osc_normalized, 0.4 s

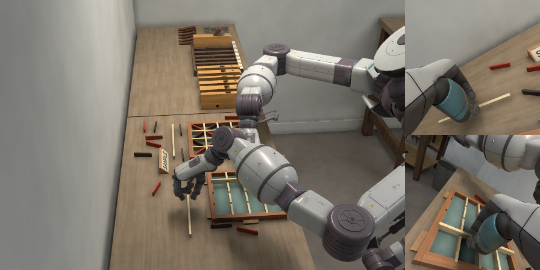R 653 46 38, 2 14 -99, 17 98 14, 0, tips 21 47 153, 25 69 155, 9 55 83. L 880 146 54, 7 1 -100, -99 -14 -7, 5, tips 22 -40 153, 24 -76 155, 9 -54 93. Base. Camera 898 1373 1109, -5 -83 -55, -100 7 -2

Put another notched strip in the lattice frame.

[0.003, 0.001, -0.054, 0.000, 0.000, 0.000, 1.00, 0.002, -0.014, -0.001, -0.004, 0.012, 0.004, 0.000, 0.000, 0.000, 0.000, 0.000, 0.000, 0.000, 0.000, 0.000, 0.92, 0.000, 0.000, 0.000, 0.000, 0.000, 0.000, 0.000, 0.000, 0.000, 0.000, 0.000, 0.000]
